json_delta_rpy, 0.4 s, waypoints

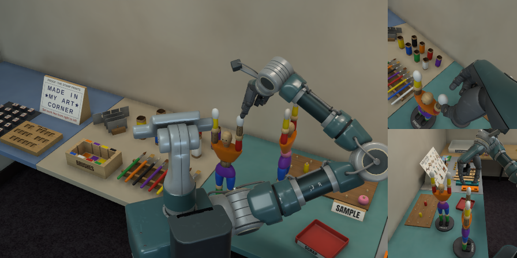R 363 -300 430, 15 30 -94, 88 -47 -1, 18, tips 15 24 125, 15 69 125, 6 44 75, -10 40 66, -21 39 60. Base. Camera -730 219 1187, 78 -26 -57, -32 -95 -1

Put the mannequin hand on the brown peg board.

{"arm": {"position": {"x": 0.3, "y": 0.1, "z": -4.2}, "rotation": {"roll": -0.1, "pitch": 0.1, "yaw": 0.1}, "grip": 0.19, "thumb": {"thumb_x": 0.4, "thumb_y": -0.3, "thumb_z": -0.1}, "index": {"index_x": -0.5, "index_y": 0.9, "index_z": 0.1}, "middle": {"middle_x": 0.0, "middle_y": 0.0, "middle_z": 0.3}, "ring": {"ring_x": 0.0, "ring_y": 0.0, "ring_z": -0.3}, "little": {"little_x": 0.2, "little_y": 0.0, "little_z": -0.3}}, "base": {"forward": -0.1, "left": 0.0, "turn_left": 0.0}}
